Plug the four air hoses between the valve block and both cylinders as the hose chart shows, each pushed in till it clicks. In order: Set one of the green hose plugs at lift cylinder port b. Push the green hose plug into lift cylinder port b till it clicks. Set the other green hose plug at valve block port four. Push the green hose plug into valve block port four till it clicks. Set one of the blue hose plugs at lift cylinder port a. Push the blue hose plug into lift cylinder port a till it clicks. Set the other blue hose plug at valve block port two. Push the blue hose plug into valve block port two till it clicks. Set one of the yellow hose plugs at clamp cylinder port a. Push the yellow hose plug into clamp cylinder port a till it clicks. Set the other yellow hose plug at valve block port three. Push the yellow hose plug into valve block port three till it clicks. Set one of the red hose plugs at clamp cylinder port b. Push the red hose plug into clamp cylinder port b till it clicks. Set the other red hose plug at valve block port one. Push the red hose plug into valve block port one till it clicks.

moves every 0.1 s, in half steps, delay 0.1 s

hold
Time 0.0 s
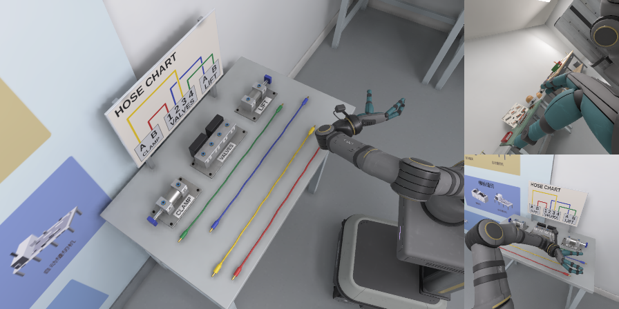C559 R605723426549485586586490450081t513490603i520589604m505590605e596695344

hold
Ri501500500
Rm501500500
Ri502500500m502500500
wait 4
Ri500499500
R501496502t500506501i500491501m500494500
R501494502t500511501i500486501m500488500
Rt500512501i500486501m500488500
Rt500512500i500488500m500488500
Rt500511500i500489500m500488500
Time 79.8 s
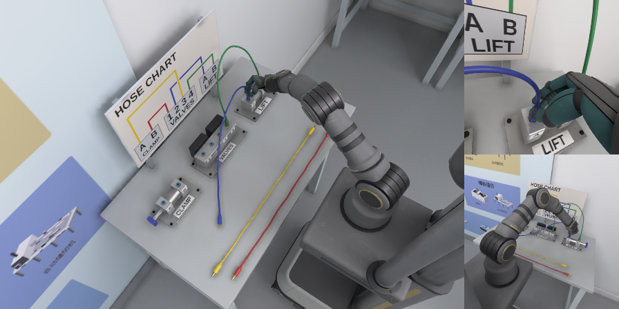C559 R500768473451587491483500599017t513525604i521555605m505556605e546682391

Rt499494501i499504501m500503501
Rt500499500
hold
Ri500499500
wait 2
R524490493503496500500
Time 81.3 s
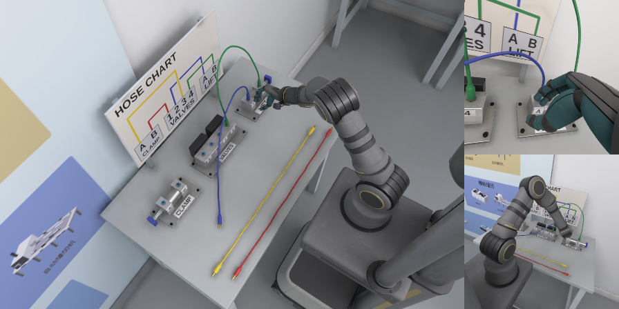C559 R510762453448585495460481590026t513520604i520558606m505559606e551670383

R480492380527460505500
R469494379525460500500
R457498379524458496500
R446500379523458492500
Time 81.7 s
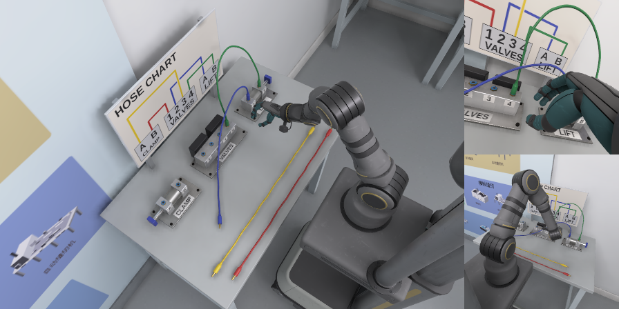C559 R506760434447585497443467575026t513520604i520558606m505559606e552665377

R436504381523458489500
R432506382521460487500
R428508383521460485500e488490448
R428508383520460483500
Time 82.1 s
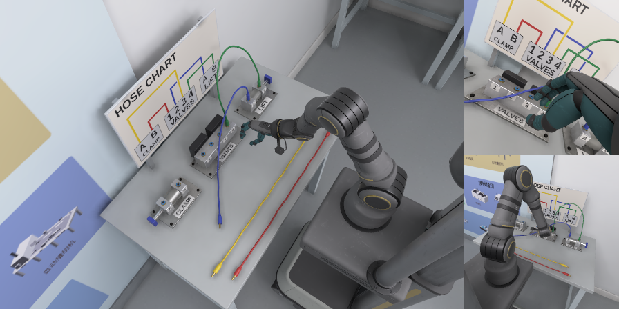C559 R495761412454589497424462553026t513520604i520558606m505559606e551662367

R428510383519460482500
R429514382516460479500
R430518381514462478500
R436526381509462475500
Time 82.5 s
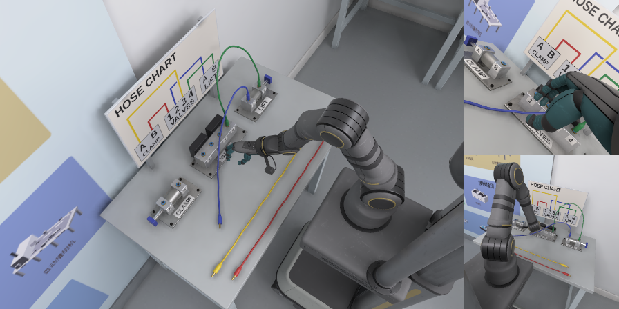C559 R485763395463593497412466533026t513520604i520558606m505559606e550661361

R442532381503464472500
R447536384499466467500
R450538386496468467500
R456536395496470467500e472518488
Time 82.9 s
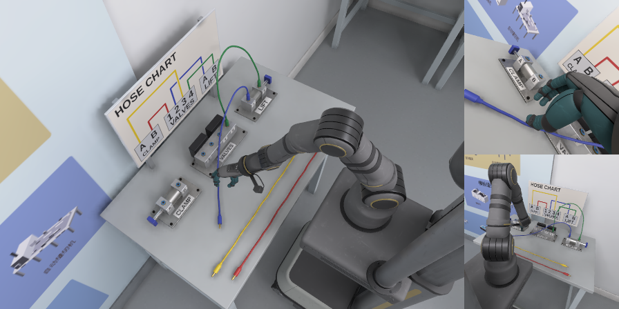C559 R477769375479598494403480514026t513520604i520558606m505559606e547662356

R463534408495474472500e472520497
R470528423496478476500e476520507
R475524440496484482500e480518514
R483514463e487512513
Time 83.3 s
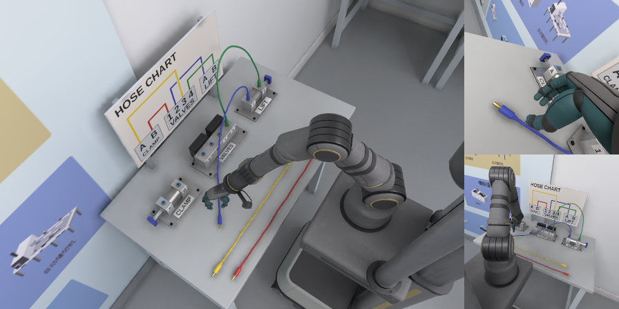C559 R471775359498599490400498498026t513520604i520558606m505559606e542665355

hold
hold
R500500500500498500500
hold
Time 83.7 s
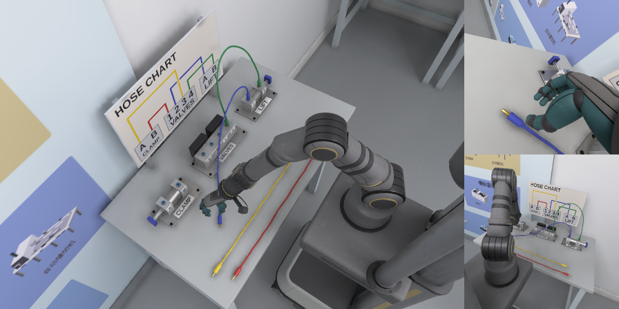C559 R470776356500599489400500497026t513520604i520558606m505559606e541666356

hold
R501498501
hold
R503504500
R507516499
R511532494
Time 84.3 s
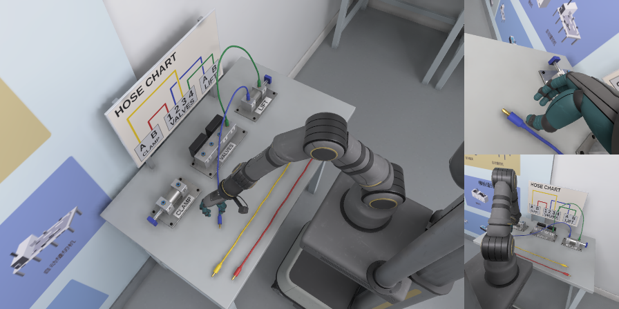C559 R470776356500599489400500496026t513520604i520558606m505559606e541666356

R514542492
R513548493500498500500
R511546494
R507542496
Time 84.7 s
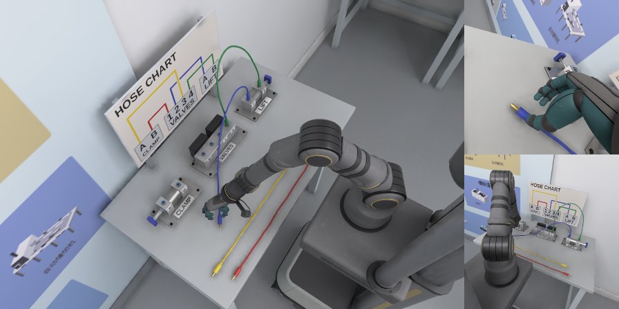C559 R472782355500599489400500496026t513520604i520558606m505559606e538669354

R504536499
R503526500
hold
R503508503
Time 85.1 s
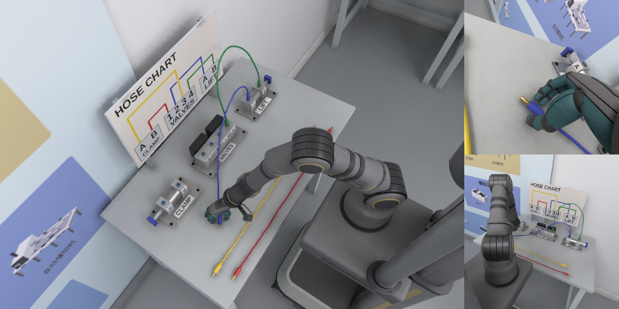C559 R473788354500599489400500495026t513520604i520558606m505558605e534673352

Rm500501500
Rt500504500i500494499m500496500
Ri500494500
Ri500494500
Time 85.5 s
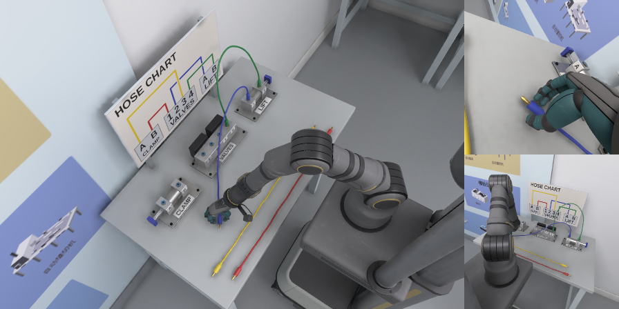C559 R473788355500599489400499495021t513521604i520554605m505556604e534673352

Rt500504500i500495500m500497501
Rt500504500i500494500m500497501
Rt500504500i500494500m500496501
Rt500504500i500494500m500496501
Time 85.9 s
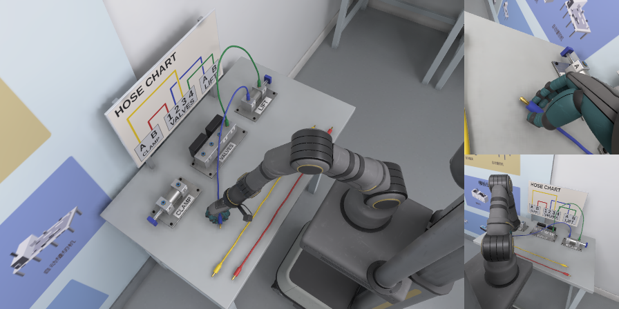C559 R472788355500599489400499495014t513524604i520549606m505553605e534673352

Rt500499500i500499499m500496500
Rm500496500
Rt500499500m500496500
Rt500501500i499499500m500501501
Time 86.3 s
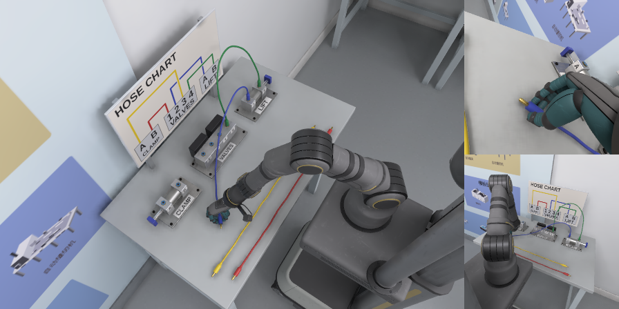C559 R472788355500599490400499495012t513524604i520548605m506549605e534673352

Rt501510498i499495499m500499500
Rt501517495i498491497m499495498
Rt502522492i498489495m499492496
Ri498489495
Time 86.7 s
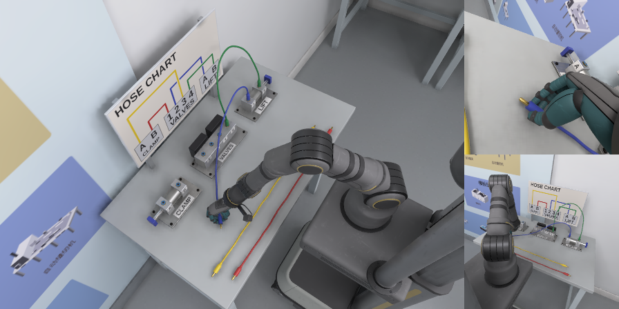C559 R473788354500599490400499495009t513526604i520547605m505549604e534673352

Ri498488495m500491496
hold
hold
hold
hold
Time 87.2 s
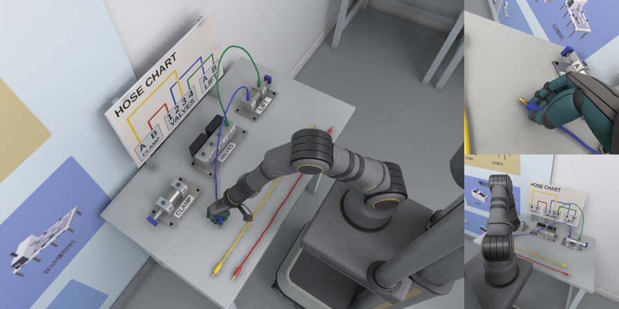C559 R473788355500599489400500495008t513527604i522547605m506549604e534673352

R503494500507500504500
R501484499515498510500
R503470497524498516500
R501460499529496522500
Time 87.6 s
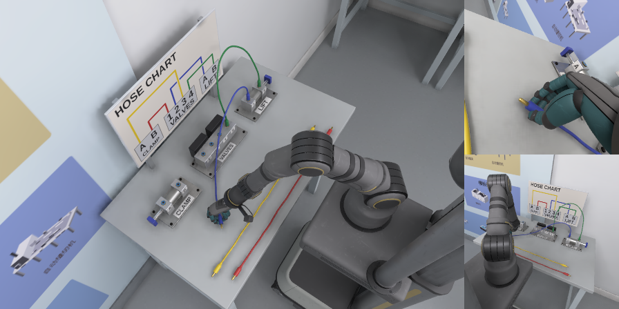C559 R473788355498600493400498495008t513527604i522546605m506549604e534673349

R500454500537496523500
R494454503539496523500
R491456506542498520500
R487458510545498517500
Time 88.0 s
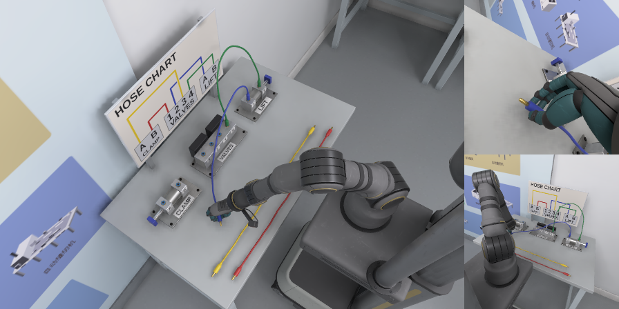C559 R472780355485598513401486491008t512527604i522546605m507549604e540670333

R486464511547498516500t504520493
R481466513548496515500e526534401
R480468514548496515500
R480468514549496513500
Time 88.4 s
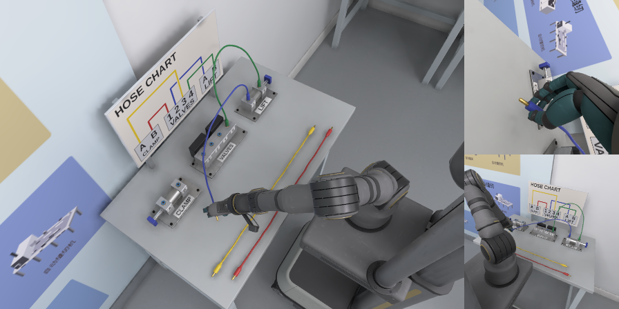C559 R469774358476590537403480484008t513526604i522546605m506549604e544674319

R480468514548498515500
R480468514548498512500
R479470518548496512500
R480470522547494510500
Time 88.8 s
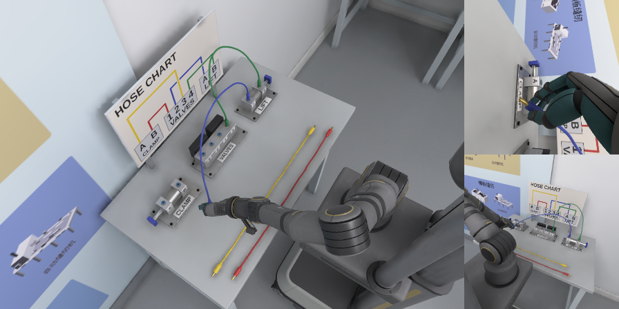C559 R466769360470577556405479478008t513526604i522546605m506549604e547681308

R481468535547492508500t504521492m498491496
R481466549547490505500
R482466568545486498500
R485468585544482491500
